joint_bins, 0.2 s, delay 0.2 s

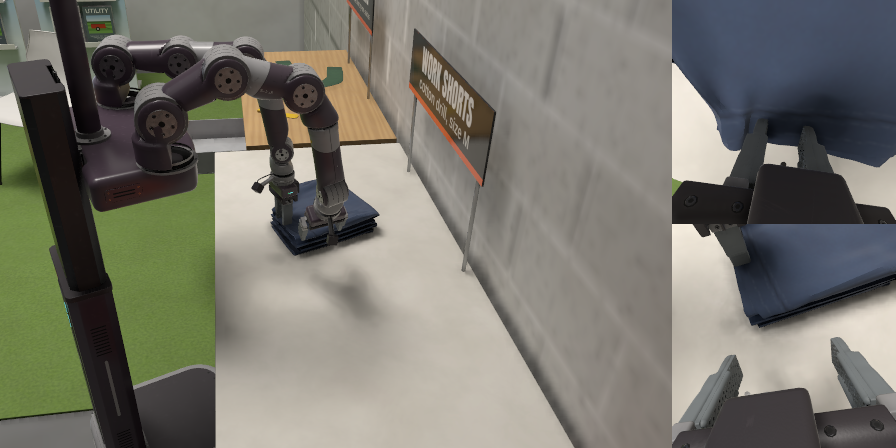R joints 16 60 33 78 78 34 -174, 450 -172 930, 15 53 -84, 99 -15 8, 94. L joints -24 88 -11 92 0 10 24, 432 22 866, 0 0 -100, 0 -100 0, 34. Torso joints 923. Base. Camera -233 -1406 1857, 43 72 -54, 87 -50 2

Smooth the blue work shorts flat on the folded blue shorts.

128 128 128 128 128 128 128 255 128 128 128 128 127 128 128 116 128 128 128 128
